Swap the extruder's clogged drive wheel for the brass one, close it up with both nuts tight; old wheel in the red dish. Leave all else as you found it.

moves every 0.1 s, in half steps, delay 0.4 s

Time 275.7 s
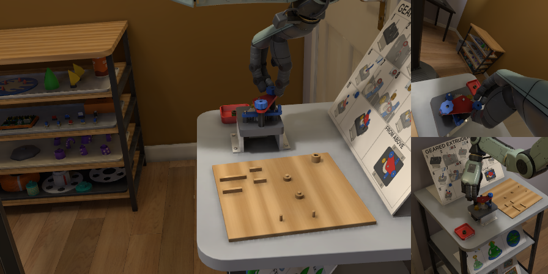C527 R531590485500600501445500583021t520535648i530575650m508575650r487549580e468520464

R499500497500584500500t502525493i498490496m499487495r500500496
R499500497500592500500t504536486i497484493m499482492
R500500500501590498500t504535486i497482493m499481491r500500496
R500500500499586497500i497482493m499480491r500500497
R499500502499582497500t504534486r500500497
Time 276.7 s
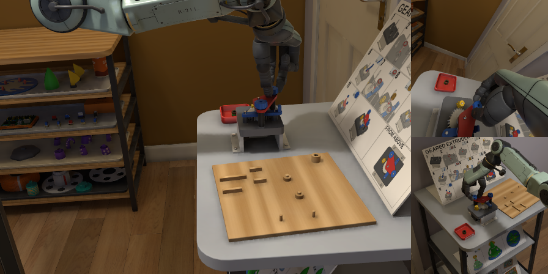C527 R531591485500600500552500585015t520538648i532571649m509573650r487549573e437535462

R498498499501552498500
R500500500501552498500m498480490r500501498
R500498500498552499500
R500498500498552499500
R500498500500552500500
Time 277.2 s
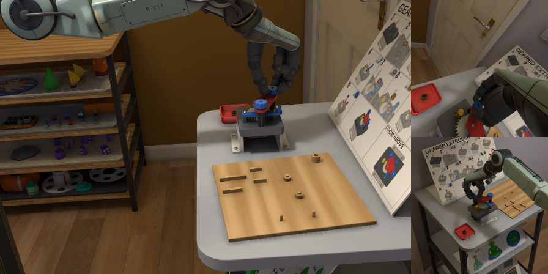C527 R531590485500600500591500541014t520539648i532571650m509573650r487550569e421538465

R500498500500552500500
R500498500500554500500
R500498500500556500500
R500498500499558502500
R498498499499560502500
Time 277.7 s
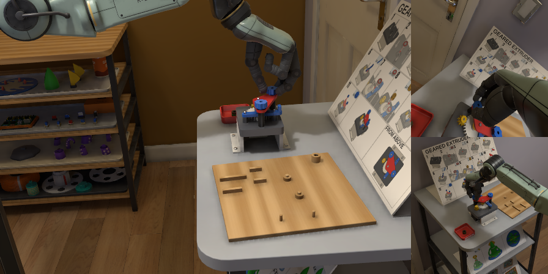C527 R531591486500600500600500491014t520539648i532571650m507572650r487551567e416538466

R500500500500566500500
R498498499500570500500
R498498499499574502500
R501500498501580503500
R500498500501578503500t501523492i497488496m500488495
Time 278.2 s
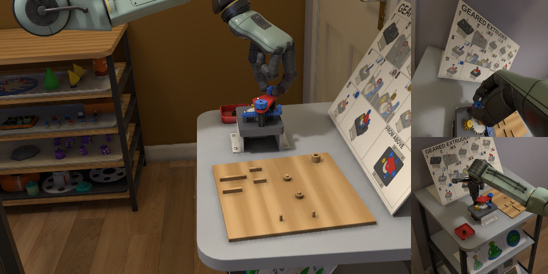C527 R531591486500600500583500445014t520539648i532571650m507572650r487551567e423537469

R500498500499564502500t500506498i499497499m500497499
R500498500499548502500t500499500i500501500m500501500
R498498499501524503500
R498500499502496501500i500501500m500501500
R498500499500456500500t500500499i500501500
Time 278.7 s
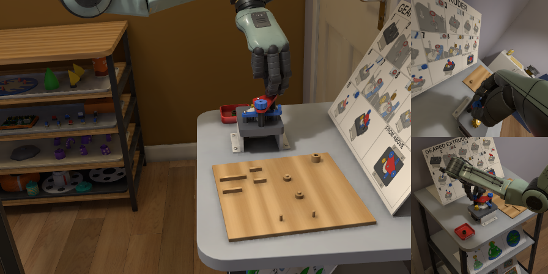C527 R532591486501600500519500402014t520539648i532572650m507572650r487551567e441532479

R498500499500426500500t500498500i500504500m500504500
R498498499500418500500t499494500i499508500m501508500r500499504
R498498499501418498500t499492500i499509499m501509499r500499506
R500500500501420498500t499495500i499505500m501505500r500499506
R500500500501428498500r500499507
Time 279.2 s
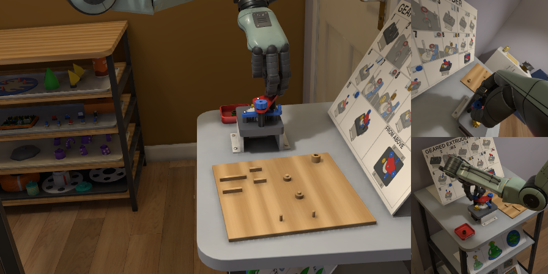C527 R531591486500600500525500403019t521536648i532575650m507574650r487551567e443531480

R500500500501436498500r500499506
R500500500501438498500t500501500r500499505
R500498500502440496500
R501498498502444496500
R501498498501446498500
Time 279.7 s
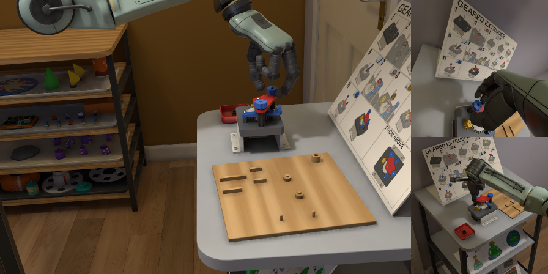C527 R531590486499600500583501445035t519529648i531583650m508583650r487549576e424537470

R500500500501448498500
R500500500501450498500
R501500498501448498500
R501498498500448500500
R501498498502450501500
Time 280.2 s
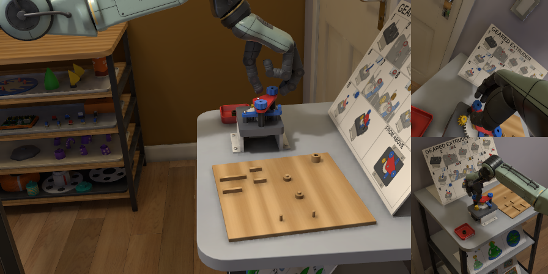C527 R531590485500600500600500497034t520530648i531583650m508583650r487548579e417538466

R503500499502448501500
R501502498500442500500
R501500498500438500500
R500500500502438501500
R500500500501432503500
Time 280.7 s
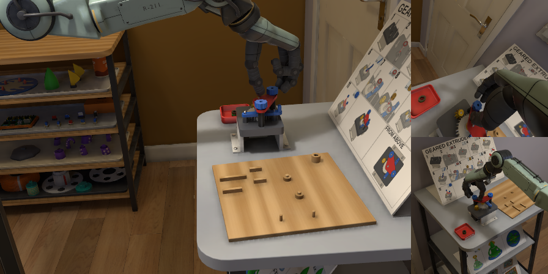C527 R531590485500600500591500540034t520530648i531583650m508583650r487548579e420538465

R501500498499426502500
R503500499499422502500
R502500501499416502500
R502498501499412502500i500499500m500499500
R500498500499412502500t500503500i500495500m500495500
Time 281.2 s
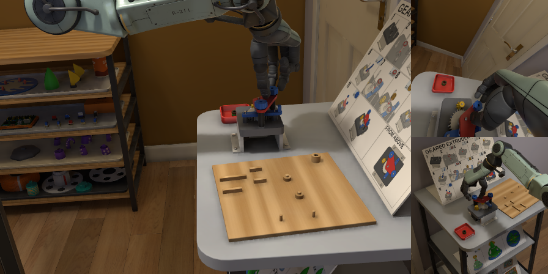C527 R531590485501600500546500589034t520530648i531583650m508583650r487548579e434535463

R500500500499412502500t500504500i500495500
R500498500498428504500i500495500m500495500
R500498500498464504500t500503500i500495500m500495500
Rt500503500i500495500m500495500
Rt500503500i500494500m500495500
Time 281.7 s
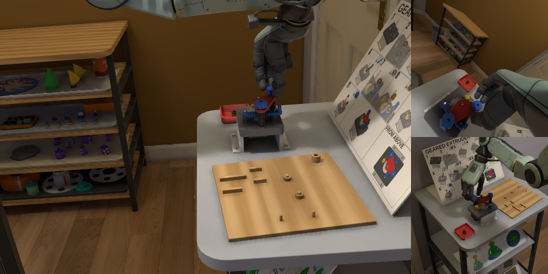C527 R532591485501600501466500594030t520531648i531580650m508580650r487548579e458526462

Rt500504500i500494500m500499500
R500500500500516500500t500503499i499497499m500497498
R500500500500552500500t501516495i498492497m500491496r500500498
R498500499500578500500t503526491i497487495m499486494r500500496
R499500497500588500500t503527491i498486495
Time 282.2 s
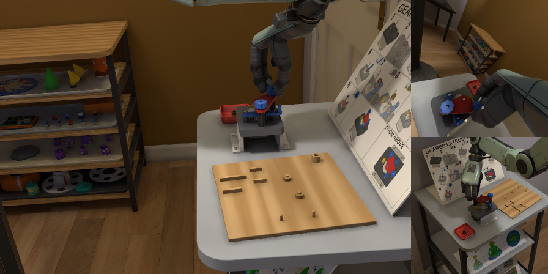C527 R531590485500600500444500583019t520535649i531573651m508574651r487548579e468520464

R500500500500590500500m499486494r500500496
R500498500499588497500t503524492r500500497
R498500499499584497500i497487495m500487494r500500497
R498500499501578498500t502523492r500501497
R498498499501572498500
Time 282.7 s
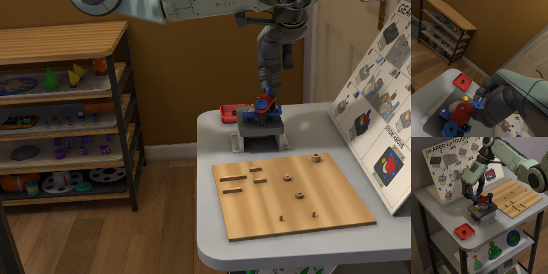C527 R531591485499600500502500600015t520538648i531572650m507573650r487548576e454528461

R498498499498568499500t503523492m500487495r500501497
R500498500498562499500r500501497
R500498500499556497500
R498498499499554497500r500501498
R498498499498554499500t503520493i498489496m500488495r500502498
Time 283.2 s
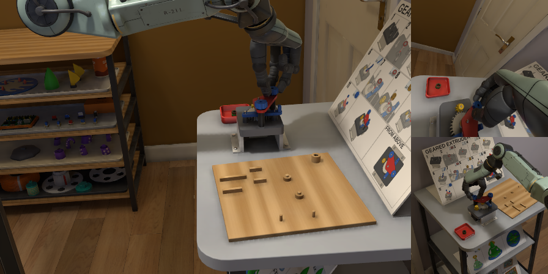C527 R531591485499600501570500571015t519538648i531572650m507573650r487549571e430536463

R500500500498552499500t504521493m500487494
R498500499500550500500t504523493i497488496
R498498499500552500500t505520494i497490497m499488495
R498498499499554502500t505518495i497491497m499489495
R498500499497554501500t505520493i498489496m499487494
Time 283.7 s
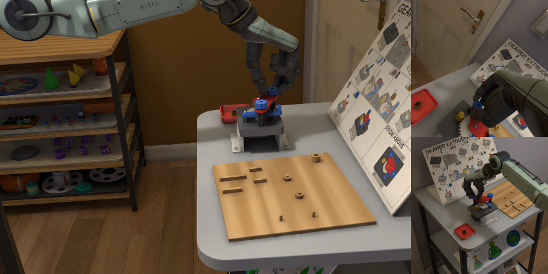C527 R531591486500600500597500524015t518538648i531571650m508573650r487552567e418538465

R498500499498554499500t506523492i497487495m500486494
R498498499500556500500
R499498497499562502500
R498500499499566502500
R498498499499554502500
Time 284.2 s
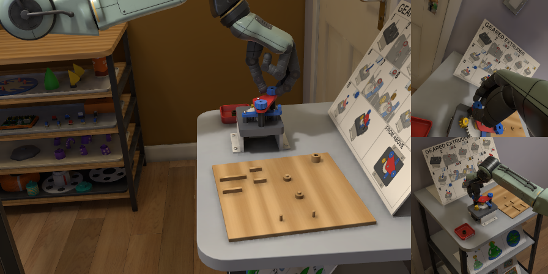C527 R531591486500600500597500474015t517538648i531571650m508573650r487552567e417538466

R498498499499528502500t511523492
hold
hold
Rt510519494i498490497m499489495
Rt504507498i499496499m499496498
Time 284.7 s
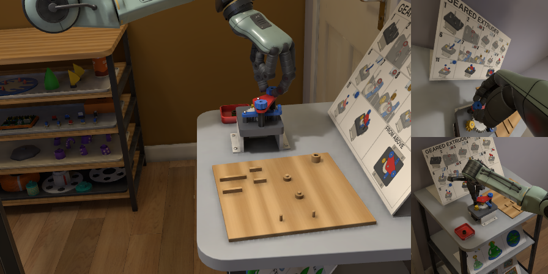C527 R532591486501600500571499429015t514538648i531571650m509573650r487552567e426537471

R498498499502500501500t499500500i500501500m500501500
Rt500499500
Rm500501500
Rt501499500i500501500
Rt501498500i499502500m500502500
Rt502494500i499508499m500507499r500499503
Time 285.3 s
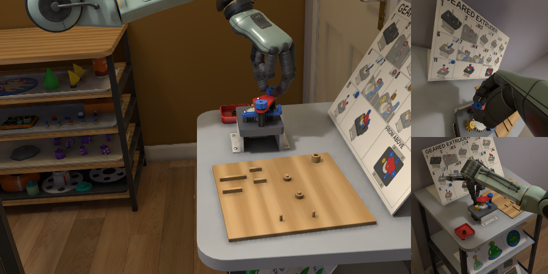C527 R532590486500600500570500429017t514537648i531572650m508574650r487552567e427536472

Rt503491500i499512499m500509499r500497507
Rt503489500i500514499m500511499r500497509
Rt503489500i500511500m500510500r500498508
Rt502489501i500510501m500511501r500499506
hold
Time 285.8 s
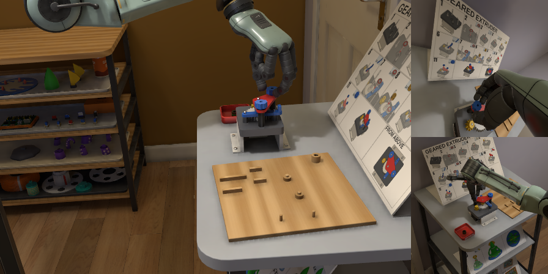C527 R531590486500600500570500429027t516532648i530578650m509579650r487551568e427536472

Rt501496500m500505500r500500502
hold
hold
hold
hold
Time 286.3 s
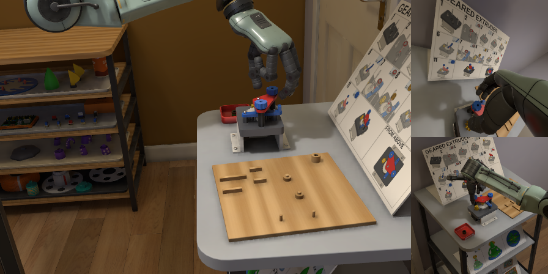C527 R531590486500600500570500429059t519517649i530595650m509595650r487548579e427536472

hold
R500490500500496500500
R498476499500490500500
R496458500500484500500
R491444500500478500500i500501500
R474440498500472500500t500496501i500505500m499504500
R451442496500468500500t500493501i500508500m499508500
R436446498500468500500t500490500i500510500m500510500
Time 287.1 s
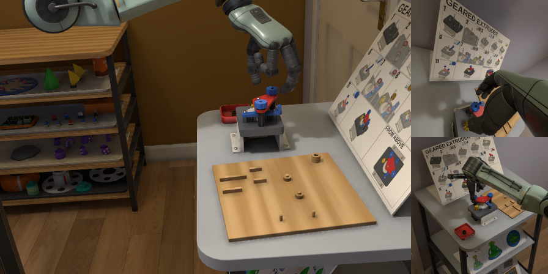C527 R531587486500600500574500433060t519516648i530595650m509596650r487549579e426537471

R435452497500468500500t500489500i500511500m500511500
R450466498500476500500t500488500i500511500m500511500
R469480500501486503500t500488500i500511500m500511500
R487492500501494503500t500489500i500511500m500511500
Rt500490499i500510499m500511500
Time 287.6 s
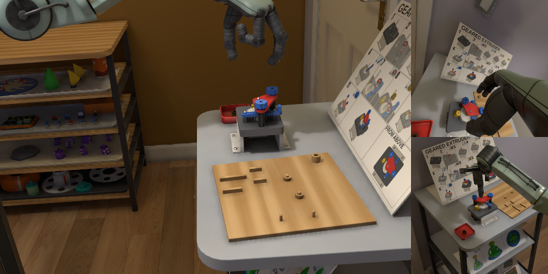C527 R520571485501600500590499456077t519508649i530604650m508605650r487549579e415538466

Rt500492499i500508499m500509500
hold
hold
hold
hold
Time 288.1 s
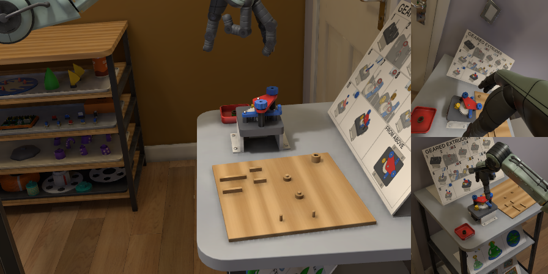C527 R514567485500600500594500465113t519490648i531622650m508622650r487549579e407538464

hold
hold
hold
hold
hold
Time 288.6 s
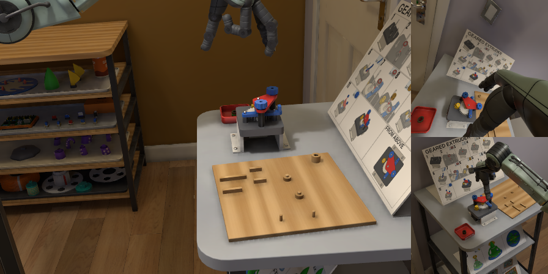C527 R514567485500600500594500465115t519487647i531624650m508626650r487549579e407538464

hold
hold
hold
hold
hold
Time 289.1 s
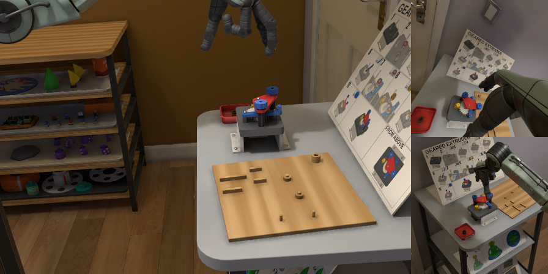C527 R514567485500600500594500465115t519487647i531624650m508626650r487549579e407538464

done
